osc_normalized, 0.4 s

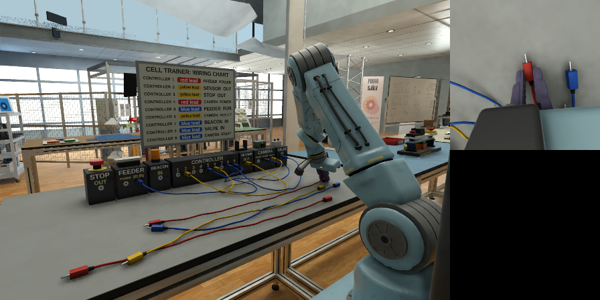R 464 -346 19, 0 -45 -89, -100 1 -1, 13. Base. Camera -112 507 293, 81 -56 -17, -57 -82 -1

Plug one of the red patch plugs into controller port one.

[-0.046, 0.206, 0.247, -0.001, 0.000, 0.313, 1.00, 0.000, 0.000, 0.000]
